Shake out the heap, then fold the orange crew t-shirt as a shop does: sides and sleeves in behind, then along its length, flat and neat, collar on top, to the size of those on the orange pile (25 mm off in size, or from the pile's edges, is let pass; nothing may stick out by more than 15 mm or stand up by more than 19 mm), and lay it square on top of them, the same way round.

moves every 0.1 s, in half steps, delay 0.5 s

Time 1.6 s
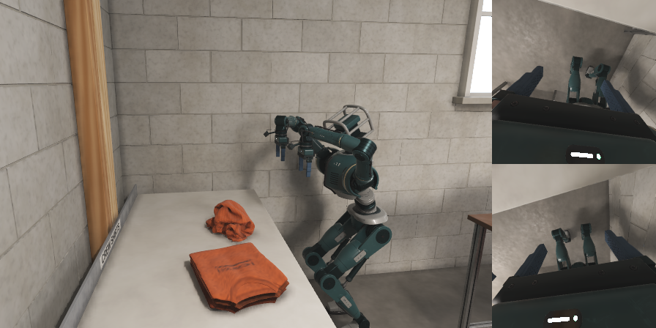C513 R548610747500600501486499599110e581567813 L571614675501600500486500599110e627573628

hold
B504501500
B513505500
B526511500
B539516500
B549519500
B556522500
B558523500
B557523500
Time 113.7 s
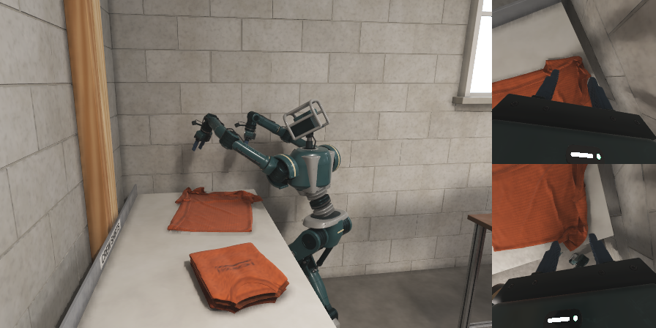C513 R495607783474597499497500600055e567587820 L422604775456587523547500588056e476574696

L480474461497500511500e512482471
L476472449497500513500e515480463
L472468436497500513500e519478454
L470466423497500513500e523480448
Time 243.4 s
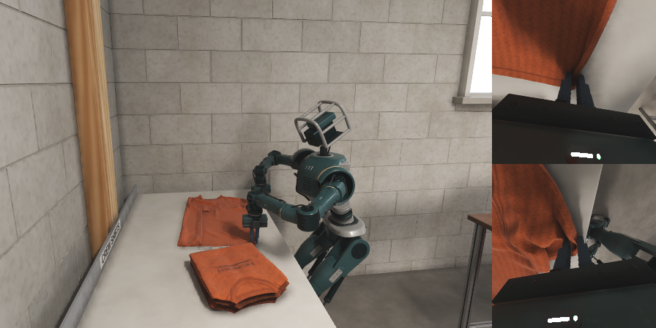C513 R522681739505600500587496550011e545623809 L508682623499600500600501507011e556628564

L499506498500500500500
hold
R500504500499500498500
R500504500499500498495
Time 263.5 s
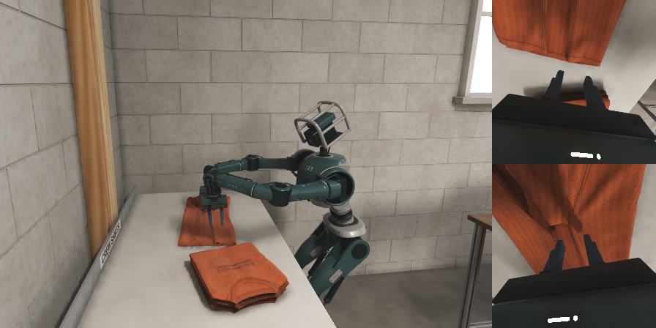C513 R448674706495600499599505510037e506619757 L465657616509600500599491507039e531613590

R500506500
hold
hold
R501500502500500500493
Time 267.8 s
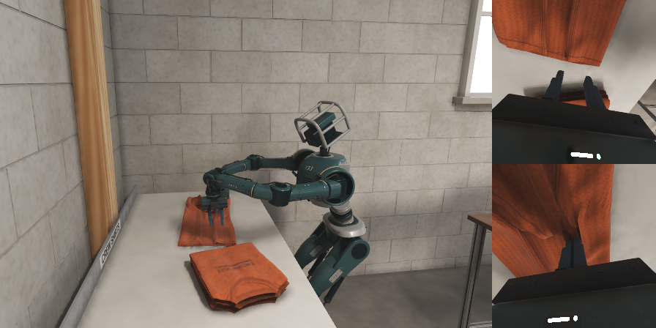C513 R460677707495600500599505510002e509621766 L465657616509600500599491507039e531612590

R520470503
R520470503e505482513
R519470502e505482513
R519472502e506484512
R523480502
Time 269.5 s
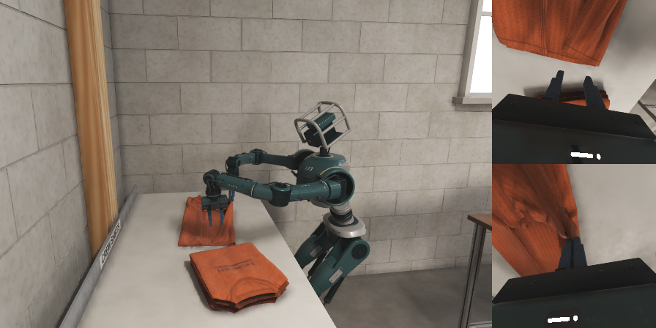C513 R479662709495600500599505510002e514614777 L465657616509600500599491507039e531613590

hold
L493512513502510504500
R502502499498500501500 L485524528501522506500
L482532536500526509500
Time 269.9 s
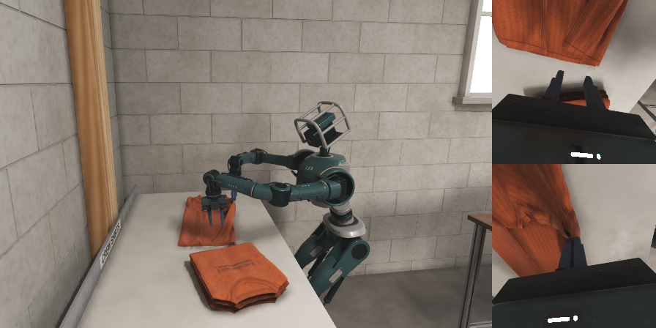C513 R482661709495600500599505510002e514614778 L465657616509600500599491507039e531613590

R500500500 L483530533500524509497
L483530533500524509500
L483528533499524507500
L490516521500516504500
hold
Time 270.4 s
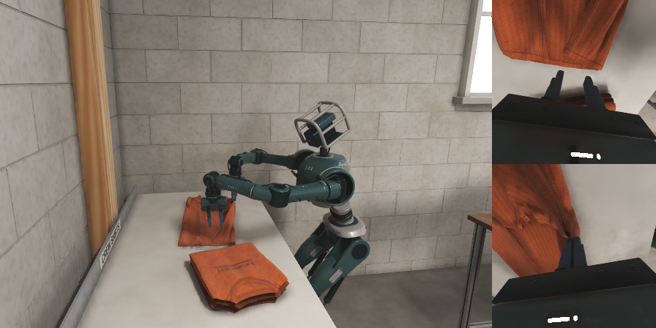C513 R482661709495600499599506510002e514614779 L464660619506600500600494497039e530614591

L499500498
hold
hold
hold
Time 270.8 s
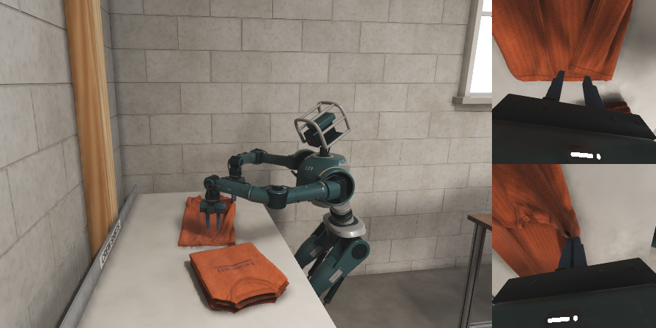C513 R482661709495600499599506510002e514614779 L460666626501600499598499479036e529617594

L500518504500506500500
L497538508500514500500
L498548510500520500500
L497544508500518500500
L498536505500512500500
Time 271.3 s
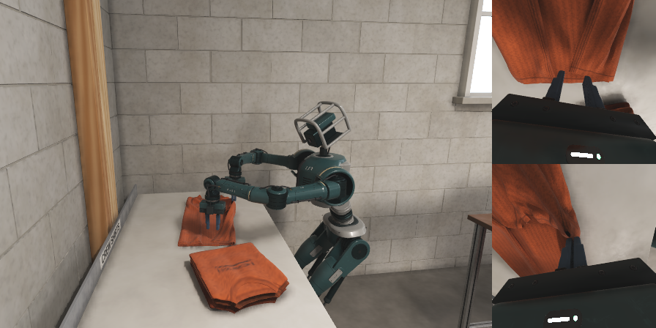C513 R482661709495600499599506510002e514614779 L460667626500600500598500479036e529618595

L499528503
L500524500
L500520500e500500500
L500512500e500498500
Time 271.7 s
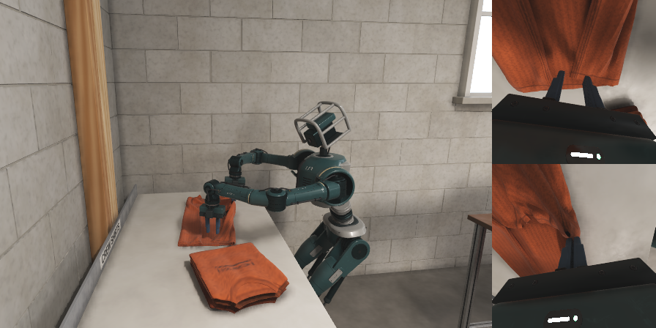C513 R482661709495600499599506510002e514614779 L460673628500600500595500470036e528621596

L500504500
hold
hold
hold
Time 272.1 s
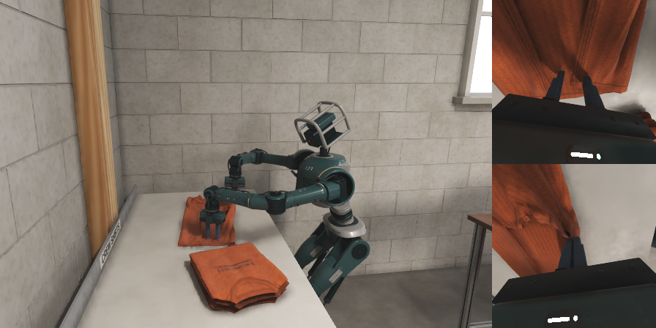C513 R482661709494600499599506510002e514614779 L460680629500600500594500465036e528624597

L502500499500500500495
L502500499500500500489
L502500499
L502500499500500500492
L504500498
L504500498500500500492
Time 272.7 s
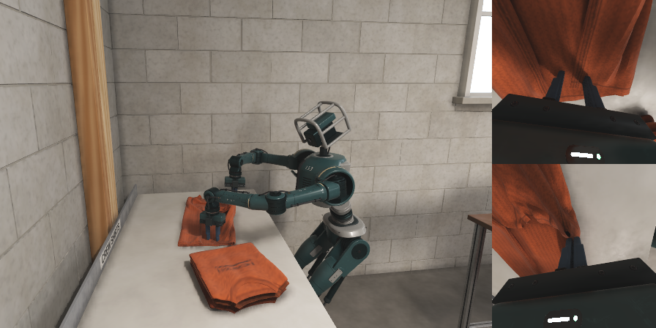C513 R482661709495600499599506510002e514614779 L460681629500600500594500465036e528624597

hold
L502502499500500500497
L504502498
L504500498500500500495
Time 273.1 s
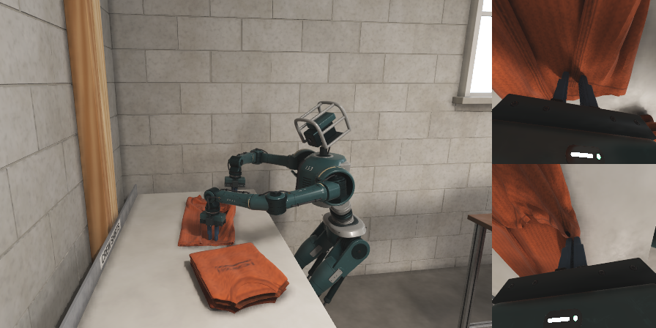C513 R482661709495600499599506510002e514614779 L460681628500600500594500465018e528624596

L504500498
hold
L503500501
hold
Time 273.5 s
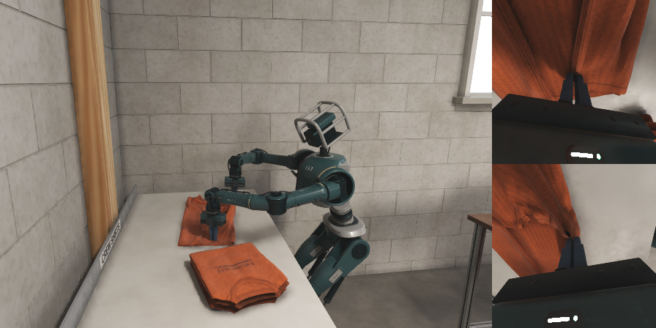C513 R482661709495600499599506510002e514614779 L461681628500600500594500465005e529624595

hold
hold
hold
L499490503500500500511
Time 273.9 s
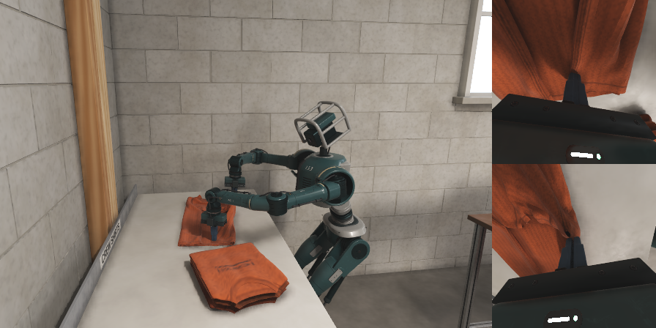C513 R482661709494600499599506510002e514614779 L461681628500600500594500465000e529624594

L499480507500500500522
L498474510
L497472508500500500522
L497472508
L499476512500500500507
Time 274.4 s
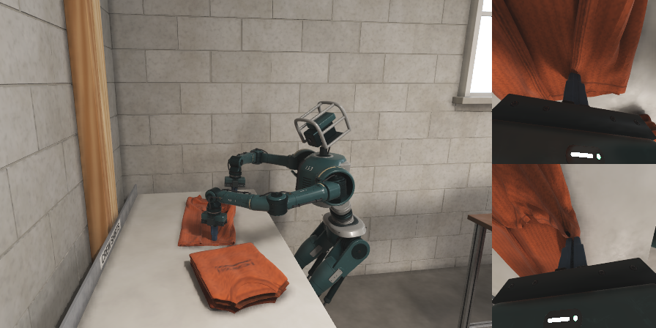C513 R482661709495600499599506510002e514614779 L462681628500600500594500465000e529624594

L505486522
L509498536500500500504
L512506546
L513508543
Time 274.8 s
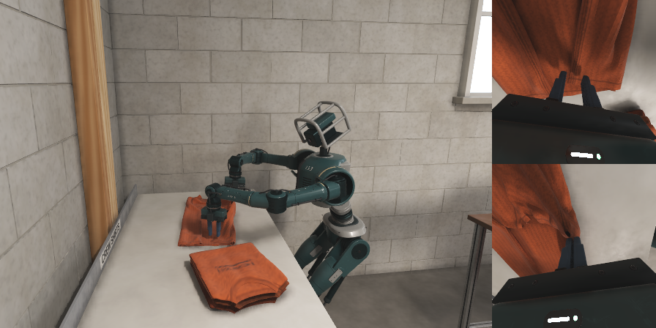C513 R482661709495600499599506510002e514614779 L461675630500600500594500465033e529622595

L508512525
L503518510
L501522502
L500524500
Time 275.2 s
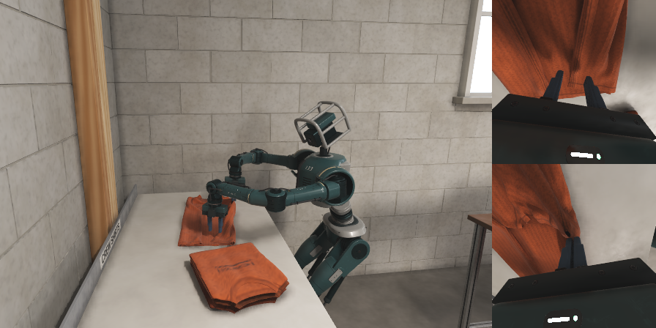C513 R482661709495600499599506510002e514614779 L463673635500600500594500465041e528621597

L499522498
L500520500
L500512500
hold
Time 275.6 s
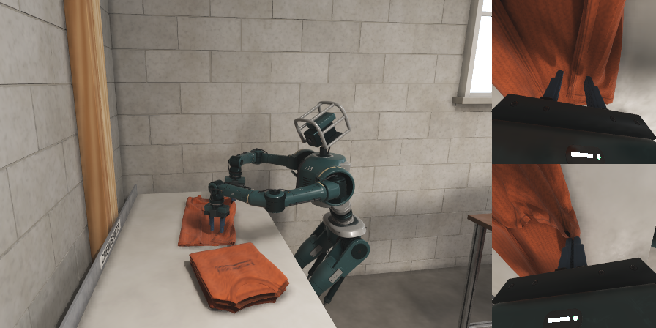C513 R482661709495600499599506510002e514614779 L464676640500600500594500465041e527622598

L500500500
hold
L500500500500500500493
hold
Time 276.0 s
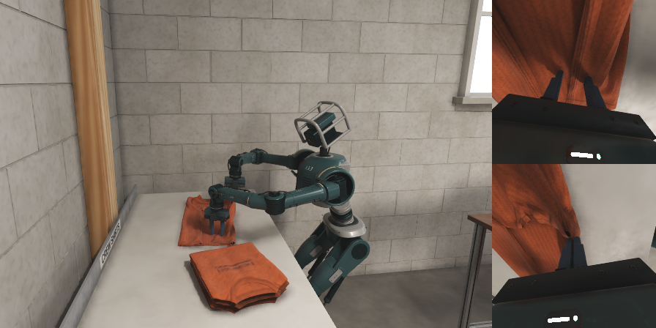C513 R482661709495600499599506510002e514614779 L464681640500600500594500465041e527625599

L502500499500500500486
hold
L504500498500500500494
hold
L504500498500500500490
L504500498500500500490
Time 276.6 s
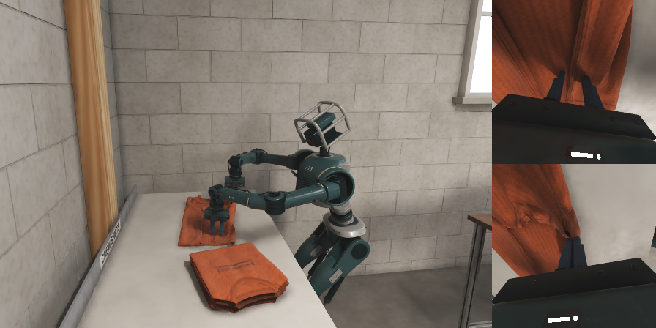C513 R482661709495600499599506510002e514614779 L464681640500600500594500465029e527625599

L504500498500500500496
hold
L502500499500500500495
L504502498
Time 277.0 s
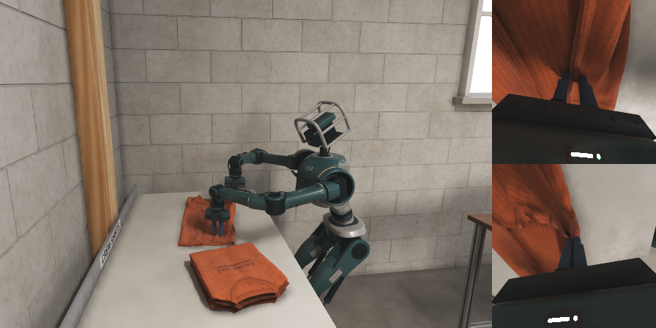C513 R482661709495600499599506510002e514614779 L465681640500600500594500465016e528625598

L504502498e502492495
Le501494497
hold
hold
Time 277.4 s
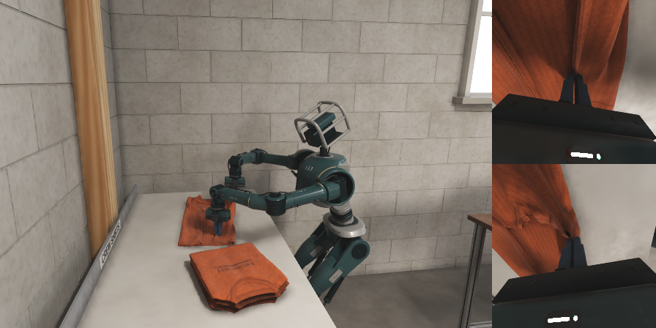C513 R482661709495600499599506510002e514614779 L465681639500600500594500465003e528625597

L501500502
hold
hold
hold
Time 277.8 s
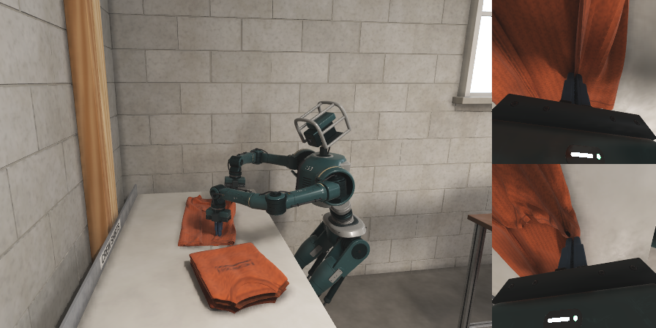C513 R482661709494600499599506510002e514614779 L466681639500600500594500465003e528624596

L504492495
L509482491
L511478490
L511478490
L511478490
L509478491
L506486495
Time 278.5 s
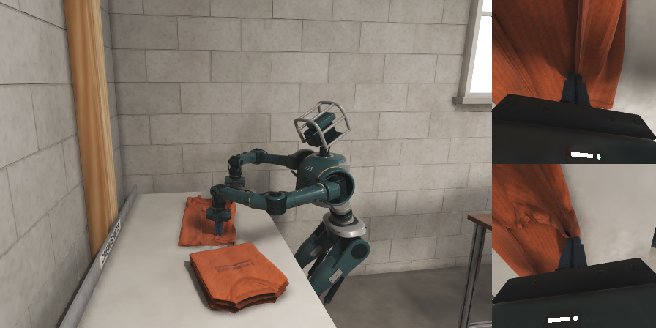C513 R482661709495600499599506510002e514614779 L467680639500600500594500465003e528624596

hold
hold
hold
R498500501 L509494495499490498500
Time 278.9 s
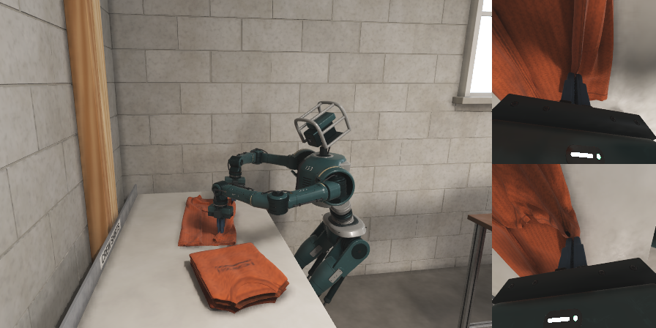C513 R482661709495600499599506510002e514614779 L469675637500600500594500465003e530622593

R494498501 L519486493498482496500
R494498501 L522480491500480496500
R494498501 L523480493500478496500
R494500501 L523480493500478496500
R493498499 L523482493499480494500
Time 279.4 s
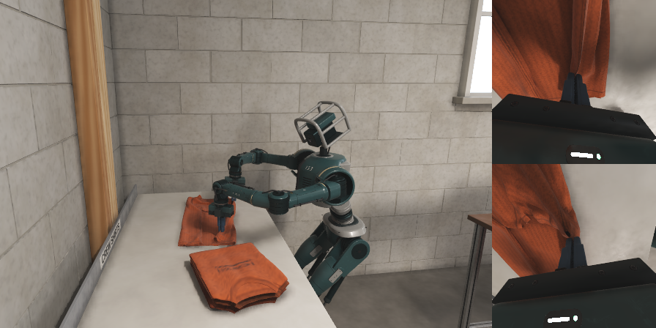C513 R482661709495600499599506510002e514614779 L469674636500600500594500465003e530622592

R495498498 L522482491499480494500
R493500499 L519484493499480494500
R488504499502502495500 L508492494499484494500
R482510500501502488500 L496502497501490493500
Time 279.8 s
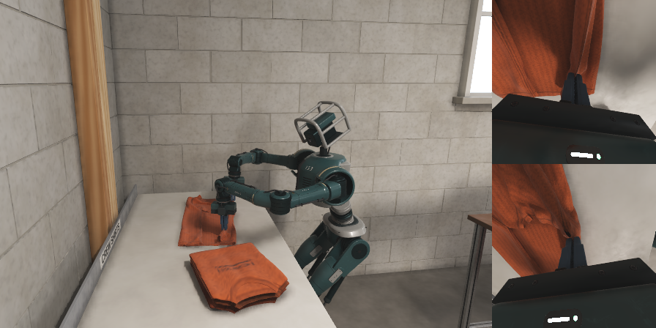C513 R481661709495600499599505510002e514614778 L474670635503600500598497479003e532621589

R478512500502502486500 L488506499501494493500
R477510498502502486500 L487506497501496493500
R479510498502502486500 L487506497500496491500
R477512498502502486500 L487508497498494492500
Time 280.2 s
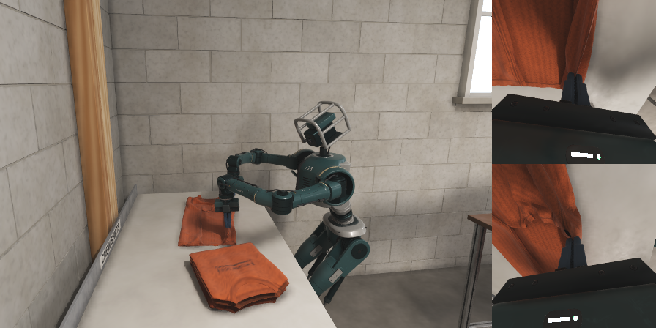C513 R479661709495600499599506510002e514614778 L478667633507600500600493494003e533619586

R478512500502502486500 L487508497499494494500
R477510498500502487500 L487508497501494493500
R479510498501502488500 L487506497501494493500
R479512499501502488500 L487506497499494494500
